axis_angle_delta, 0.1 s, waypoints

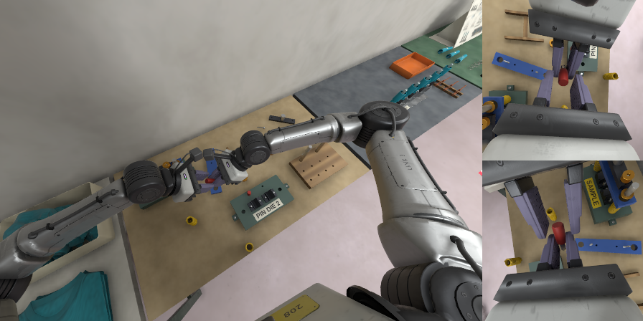R 420 -28 207, 0 75 -66, 100 0 0, 15. L 420 6 228, 0 -65 -76, -100 0 0, 31. Base. Head -24 62. Camera 218 -26 700, 42 -19 -89, -41 -91 0

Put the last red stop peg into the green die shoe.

right position: -0.1 0.0 0.0; gripper: 0.0
left position: 0.0 0.0 -0.1
base: 0.0 0.0 0.0
head: 0.2 0.0
